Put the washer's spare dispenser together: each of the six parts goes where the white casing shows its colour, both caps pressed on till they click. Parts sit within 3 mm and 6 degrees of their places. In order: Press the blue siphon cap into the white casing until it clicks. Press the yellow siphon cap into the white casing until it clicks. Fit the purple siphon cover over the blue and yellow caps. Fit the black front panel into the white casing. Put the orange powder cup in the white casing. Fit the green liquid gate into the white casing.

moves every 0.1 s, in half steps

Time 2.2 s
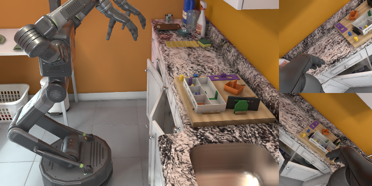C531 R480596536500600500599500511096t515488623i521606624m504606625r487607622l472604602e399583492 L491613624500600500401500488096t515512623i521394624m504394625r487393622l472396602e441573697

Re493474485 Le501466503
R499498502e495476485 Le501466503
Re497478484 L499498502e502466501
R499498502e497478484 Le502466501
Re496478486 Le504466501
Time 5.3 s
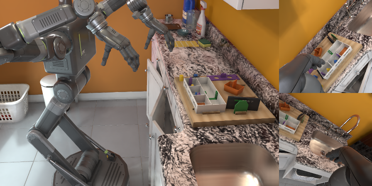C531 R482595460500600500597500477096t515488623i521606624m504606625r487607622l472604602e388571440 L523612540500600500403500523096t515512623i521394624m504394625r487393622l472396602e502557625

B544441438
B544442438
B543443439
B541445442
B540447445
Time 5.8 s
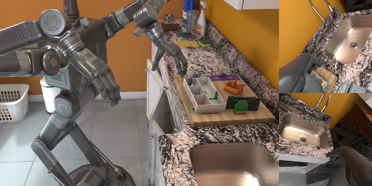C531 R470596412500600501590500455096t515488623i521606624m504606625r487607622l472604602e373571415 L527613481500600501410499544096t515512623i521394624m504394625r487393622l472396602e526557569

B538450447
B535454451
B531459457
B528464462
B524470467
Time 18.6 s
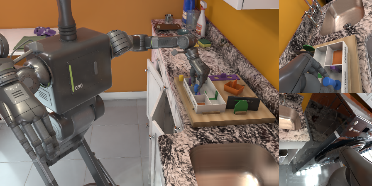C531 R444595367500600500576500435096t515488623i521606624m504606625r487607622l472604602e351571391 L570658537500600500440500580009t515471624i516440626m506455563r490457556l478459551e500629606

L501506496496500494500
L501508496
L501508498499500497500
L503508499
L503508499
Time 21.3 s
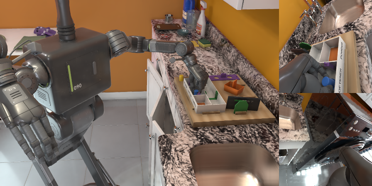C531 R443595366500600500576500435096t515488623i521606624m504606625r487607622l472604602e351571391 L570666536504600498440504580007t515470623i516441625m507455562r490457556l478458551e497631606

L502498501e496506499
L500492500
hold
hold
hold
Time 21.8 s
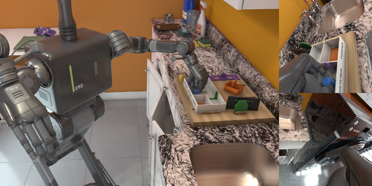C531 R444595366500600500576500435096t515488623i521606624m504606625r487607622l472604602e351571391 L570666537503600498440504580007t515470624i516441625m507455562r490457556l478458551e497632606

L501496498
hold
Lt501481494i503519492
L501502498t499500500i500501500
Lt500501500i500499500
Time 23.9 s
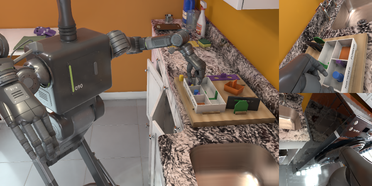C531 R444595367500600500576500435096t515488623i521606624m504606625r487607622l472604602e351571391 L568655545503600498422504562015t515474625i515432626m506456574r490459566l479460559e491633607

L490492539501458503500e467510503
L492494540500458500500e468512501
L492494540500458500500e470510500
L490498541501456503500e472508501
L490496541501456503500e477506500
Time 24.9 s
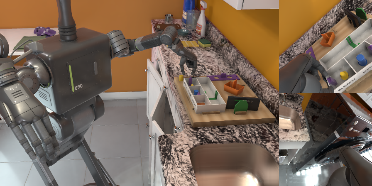C531 R444595366500600500576500435096t515488623i521606624m504606625r487607622l472604602e351571391 L562653565502600499400502495015t515474625i515432626m506456574r490459566l479461559e479637607

L490502539501458503500e490504499
L490502539502458501500e492502499
L490502541499458502500e489488507
L492504542499458502500e490474511
L492506540501458503500e490462517
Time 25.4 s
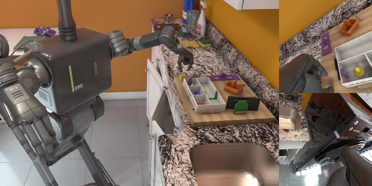C531 R444595366500600500576500435096t515488623i521606624m504606625r487607622l472604602e351571391 L560654575501600499408500461015t515474625i515432626m506456574r490459566l479461559e477635607

L491514537502462501500e486464514
L492518533502468501500e487480508
L494524523500478500500e482496502
L498528512499488502500
L501520504
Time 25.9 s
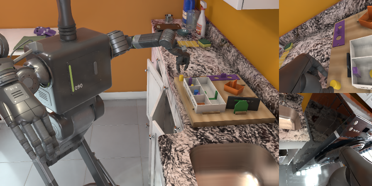C531 R444595366500600500576500435096t515488623i521606624m504606625r487607622l472604602e351571391 L558659582500600500420500440015t515474625i515432626m506456574r490459566l479461559e474631609

hold
hold
hold
L501506498t500505500i500496500
L501514496e492488506
L501520496e491480507
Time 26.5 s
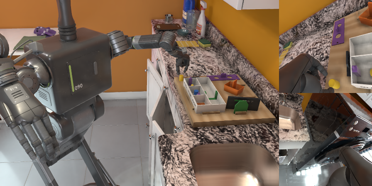C531 R444595366500600500576500435096t515488623i521606624m504606625r487607622l472604602e351571391 L558662582500600500420500440020t515477625i515429626m506456574r490459566l479461559e473630609

L501520496e491480507
L501518498e492490504
L501518498
L501518498e495492502
L501518498501500498500e492488504
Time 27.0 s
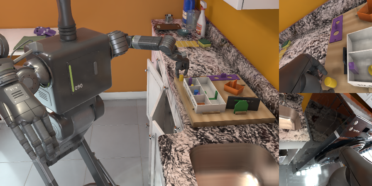C531 R444595366500600500576500435096t515488623i521606624m504606625r487607622l472604602e351571391 L558666582500600500420500440022t515479625i515428626m506456574r490459566l479461559e472627610

hold
hold
hold
L503500499t500495500i500504500
Lt500493500i500506500
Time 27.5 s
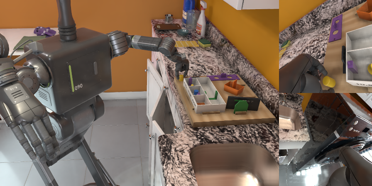C531 R444595366500600500576500435096t515488623i521606624m504606625r487607622l472604602e351571391 L558668582501600500420500440019t515477625i515430626m506456574r490459566l479461559e472626611

L502500501i500506500
Lt500494500i500506500
Lt500495500i500506500
Lt500495500i500506500
Lt500499500i500503500
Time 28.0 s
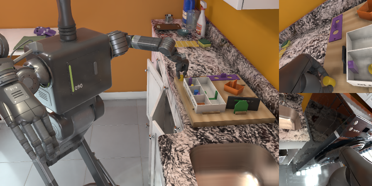C531 R444595366500600500576500435096t515488623i521606624m504606625r487607622l472604602e351571391 L558668582501600500420500440009t515470625i515437626m506456574r490459566l479461559e472626611

Lt501495498i501506498m500500499r500500499
Lt501489496i502511496m500500497r500500497l501499498
Lt501486495i502513495
Lt501486496m500500497r500500497l501499497
Lm500500497r500500497
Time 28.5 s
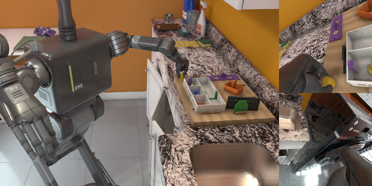C531 R444595366500600500576500435096t515488623i521606624m504606625r487607622l472604602e351571391 L558668582501600500420500440007t514469624i516439625m506456571r490459563l479460557e472626611

Lm500500497l500500498
Lm500500497r500500497l500500498
hold
Lt503487497m500500497r500500497l500500498
L503496499
L501486496m500500497r499499497l500499498
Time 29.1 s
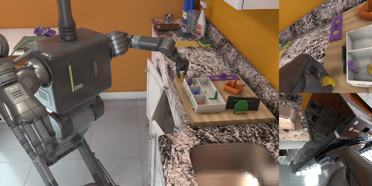C531 R444595366500600500576500435096t515488623i521606624m504606625r487607622l472604602e351571391 L558668582501600500420500440007t515469624i516438625m506456566r491459558l479460553e472626611

L501472496
L502454494500496500500m500500497l500499498
L506442489500492500500
L511436474500484500500t501487496m500499498r500499499l500499499
L517438457499474502500
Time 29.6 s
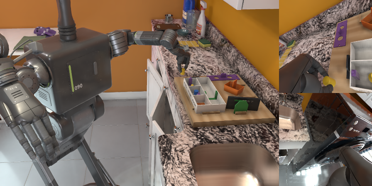C531 R444595367500600500576500435096t515488623i521606624m504606625r487607622l472604602e351571391 L559656579501600500425501434008t515469624i515438625m506455563r490458556l478458551e477624612

L525450441499466502500e611450497
L531466430502462501500e627428488
L532484422502460501500e632422475
L532498422500460500500e627432460
L528518427500464500500e609450456
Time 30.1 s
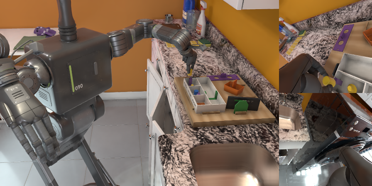C531 R444595366500600500576500435096t515488623i521606624m504606625r487607622l472604602e351571391 L566651563500600500449500414008t515469624i515438625m506455562r490458556l478458551e507609607

L523536440500470500500
L513542462500478500500
L506536483
L501520496498494499500
hold
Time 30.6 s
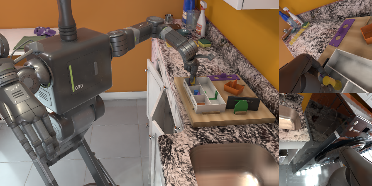C531 R444595367500600500576500435096t515488623i521606624m504606625r487607622l472604602e351571391 L568658556501600500461500408008t515469624i515438625m506455562r490458556l478458551e520605601

L503500499500500500500
hold
hold
L501502498502500501500
L501506498504500501500
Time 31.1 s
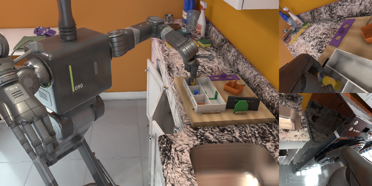C531 R444595366500600500576500435096t515488623i521606624m504606625r487607622l472604602e351571391 L568659556500600501461501408008t515469624i515438625m506455562r490458556l478458551e520605600

L501508498
L503508497
L501508498
L501508498
L501508498
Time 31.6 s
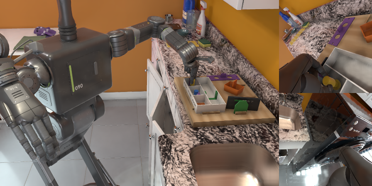C531 R444595367500600500576500435096t515488623i521606624m504606625r487607622l472604602e351571391 L568661556500600502461502408008t515469624i515438625m506455562r490458556l478458551e521604600

L501506498
hold
hold
hold
L503506499t503478492i503521492m500500501r500500501l500500501
L503514499t505467485i506532485
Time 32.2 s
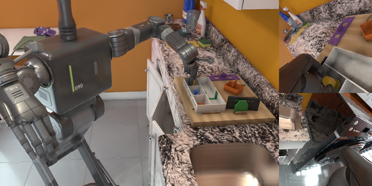C531 R444595367500600500576500435096t515488623i521606624m504606625r487607622l472604602e351571391 L568662556500600502461502408007t515469624i515438625m506455563r490458556l478458551e521604600

L501520498t505464483i507534483r500499500
L501520498i507534482l501500500
L501518498l501500499
L503516499
L503516499
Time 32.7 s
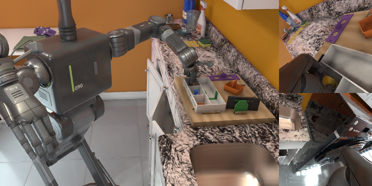C531 R444595366500600500576500435096t515488623i521606624m504606625r487607622l472604602e351571391 L568666556500600502461502408006t515467624i516438625m506455563r490457556l478458551e522604599

L503520499
L502524501
L502528501
L502530501
hold
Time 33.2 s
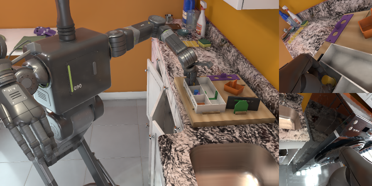C531 R443595366501600500576500435096t515488623i521606624m504606625r487607622l472604602e351571391 L568667556501600502461503408005t514466623i515438625m506455563r490457556l478458551e522604599

hold
L503516503
L501506503
L501500503
L502494501
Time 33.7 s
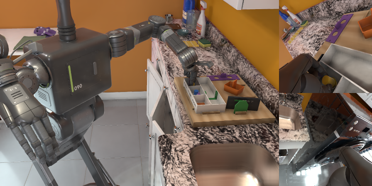C531 R444595366500600500576500435096t515488623i521606624m504606625r487607622l472604602e351571391 L568666556500600502461502408006t514467624i515438625m506455563r490457556l478458551e522604599

L502494501
hold
hold
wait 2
L500500500t502482493i503519493
L500502500t500499500i500500501
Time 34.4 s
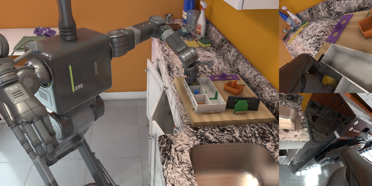C531 R444595366500600500576500435096t515488623i521606624m504606625r487607622l472604602e351571391 L568666556500600502461502408006t515467624i516438625m506455563r490457556l478458551e522604599

Lt500501500i500499500
Lt500501500i500498500
Lt500501499i500498499
Lt500502500i500498500
Lt500503500i500497500
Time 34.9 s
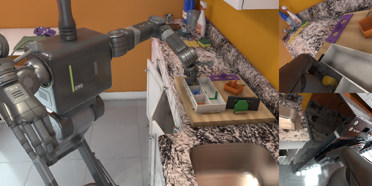C531 R444595366500600500576500435096t515488623i521606624m504606625r487607622l472604602e351571391 L568666556500600502461502408011t515471624i516435625m506455563r490457556l478458551e522604599

Li500499500
Lt500502500m500500501r500500501l500500501
L501494496i499500500m500501505r500502503l500502504
L501482496i500499500m500500506r500501503l500501503
L501466498i500499500m500501504r500502506l501502505
L503454499m500502504l500500503
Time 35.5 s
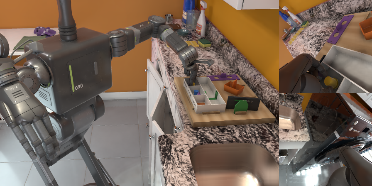C531 R444595367500600500576500435096t515488623i521606624m504606625r487607622l472604602e351571391 L568663556500600502461502408015t514473624i515433625m506456569r490459560l478460555e521604600

L501452498m500501504r500500504l500500503
L501460496m500501504r500500502l500500502
L501474498r500500502
L503488499m500499502
Lr500500502l500500501
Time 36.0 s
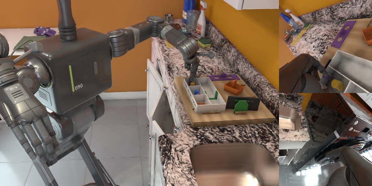C531 R444595367500600500576500435096t515488623i521606624m504606625r487607622l472604602e351571391 L568655556500600502461502408014t514473624i516432625m506457573r490459565l478460558e520604600

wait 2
Ll501501501
Lt500505501i500494501m500500504
Lt500516503i501482503m499499520
Lt501528501i504472501m498472544
Lt501532499i505471498m498449546
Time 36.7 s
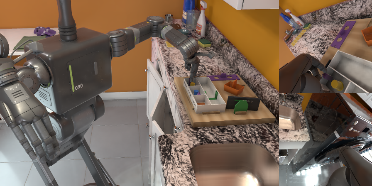C531 R444595367500600500576500435096t515488623i521606624m504606625r487607622l472604602e351571391 L568655556500600502461502408039t514488626i517415628m505454597r490459566l479461560e520604600

Lt501524497i506479497m501441529
Lt500513497i505489497m502466508
Lm502482500
Lm501493499
L503496499t500498501i501501500m500503500
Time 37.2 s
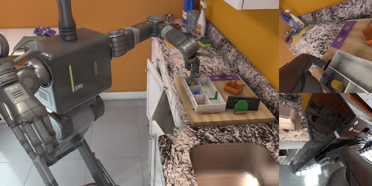C531 R444595367500600500576500435096t515488623i521606624m504606625r487607622l472604602e351571391 L568655556500600502461502408096t515512623i523398626m506395626r490459566l479461560e520604600

L509484503500498500500t500492502i500506500m500511500
L520472509500494500500t500486502i500509500m500512500
L537472522500490500500t500487501i500507499m500511500
L551478531500486500500i500508499m500512500
L561488539500484500500i500509500m500512500
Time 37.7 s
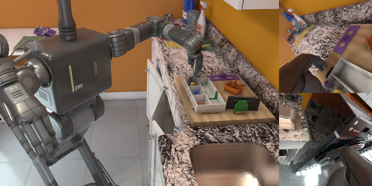C531 R444595366500600500576500435096t515488623i521606624m504606625r487607622l472604602e351571391 L574651560500600502466501406071t515496626i523409626m506411626r490459566l479461560e521604600

L562494539500482500500t500498498i500511500m500512500
L562500539500482500500t500493499i500511500m500512500
L561502537500482500500t500491500i500511500m500512500
L561504537501484498500t500489500i500512500m500511500
L562504539501482498500t500489500i500511500m500506500
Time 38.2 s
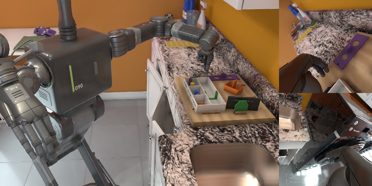C531 R444595367500600500576500435096t515488623i521606624m504606625r487607622l472604602e351571391 L589650570499600501481501402045t515488625i523427626m506430626r490459566l479461560e526603596

L561504539501482498500t500490500i500506500m500503500
L561504539501482498500t500489500i500503500
L561506537501484498500t500497499i500503499m500503499
L561506537501484498500t501487497i499508498m500507497r500500497l500500498
L561508537501482498500t500497500i501500500m500500499r500501500l500500499
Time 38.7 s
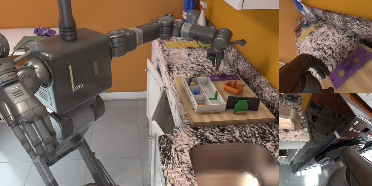C531 R444595367500600500576500435096t515488623i521606624m504606625r487607622l472604602e351571391 L604652580499600501495501400024t515475624i523436625m506436625r490459566l479461559e533602590

L559512536501482498500t500493499i500502500m500502500r500500499
L557520535498484499500t499503501i501496501m500496502r500500501l500500501
L552528533500488500500m500498501
L536534524501492498500
L521536512501496498500
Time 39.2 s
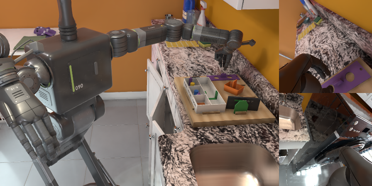C531 R444595367500600500576500435096t515488623i521606624m504606625r487607622l472604602e351571391 L617658589499600500507500400024t515473624i524434625m506434625r490460566l479461559e542603579

L508522503
hold
L499498497
hold
hold
hold
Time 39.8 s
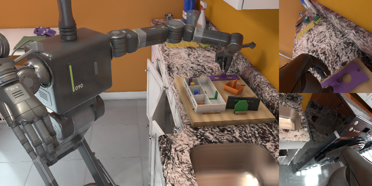C531 R444595367500600500576500435096t515488623i521606624m504606625r487607622l472604602e351571391 L618661589500600500508500400024t515473624i524434625m506434625r490460566l479461559e542604578

L499504497
L499512497
L499516496
L501516496
L501514498
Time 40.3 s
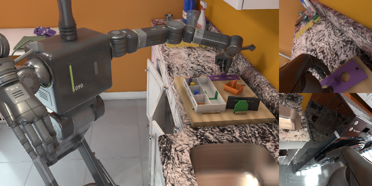C531 R444595367500600500576500435096t515488623i521606624m504606625r487607622l472604602e351571391 L618665589500600500508500400024t515473624i524434625m506434625r490460566l479461559e543605577

L500514500
L499514497
L499514497
L499514497
L500514500
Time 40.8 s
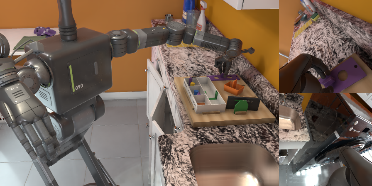C531 R444595367500600500576500435096t515488623i521606624m504606625r487607622l472604602e351571391 L618669589500600500508500400024t515473624i524434625m506434625r490460566l479461559e543606577

hold
hold
L499498496
hold
hold
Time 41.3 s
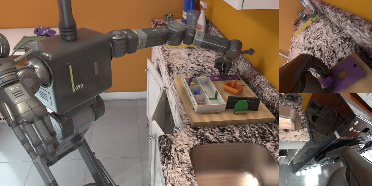C531 R444595367500600500576500435096t515488623i521606624m504606625r487607622l472604602e351571391 L618670589500600500508500400024t515473624i524434625m506434625r490460566l479461559e543606577

hold
hold
L498496499
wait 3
Lt501493500i497507500m498507500
Lt501488500m498508501
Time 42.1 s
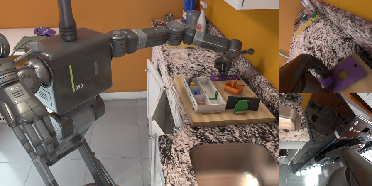C531 R444595367500600500576500435096t515488623i521606624m504606625r487607622l472604602e351571391 L618669589500600500508500400018t515470624i522437626m505437625r490460566l479461559e543606577

Li498507500m498508500
Li499507499m499505499
Lt500496500i500505500m500503499
Lt500495500i500506500m500505499
Lt500492499i500507499m501506499
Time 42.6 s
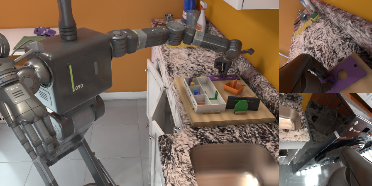C531 R444595367500600500576500435096t515488623i521606624m504606625r487607622l472604602e351571391 L618669589500600500508500400005t516463625i521443627m504443626r490460566l479461559e543606577

Lt500490498i500509498m500507499
Lt499488496i499511496m501508497
Lt499487495m500508496
Lt498489495m500507495
hold
hold
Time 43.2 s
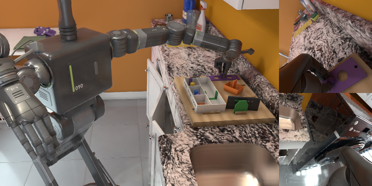C531 R444595367500600500576500435096t515488623i521606624m504606625r487607622l472604602e351571391 L618669589500600500508500400004t514464625i521446626m503446625r490460566l479461559e543606577

L501484498
L499468497
L494454494502502501500
L485450488502508501500
L476454479500520500500
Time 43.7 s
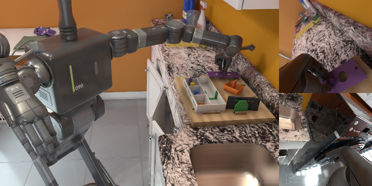C531 R444595367500600500576500435096t515488623i521606624m504606625r487607622l472604602e351571391 L617662588500600500506500400004t514465625i521446626m503446625r490460566l479461559e541604579

L466462471500530500500
L460470464500538500500
L457474461500540500500
L457478461500542500500
L457480461500542500500
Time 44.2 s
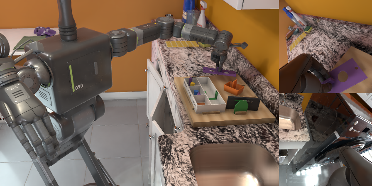C531 R444595367500600500576500435096t515488623i521606624m504606625r487607622l472604602e351571391 L608655580500600501476501403004t514465625i521446626m503446625r490460566l479461559e531602591

L457484459499542502500
L457486459499542502500
Re500500500 L457486459499544502500e459508532
L457486461500542500500
L457486459498542499500
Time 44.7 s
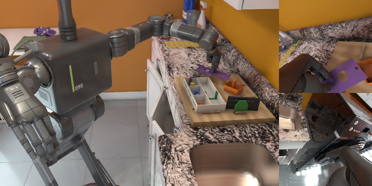C531 R444595367500600500576500435096t515488623i521606624m504606625r487607622l472604602e351571391 L597652571500600500443501418004t514465625i521446626m503446625r490460566l479461559e521603600

L455488460499542502500
L457486461499542502500
L457486459499542502500
L457486459500542500500
L457488459500544500500
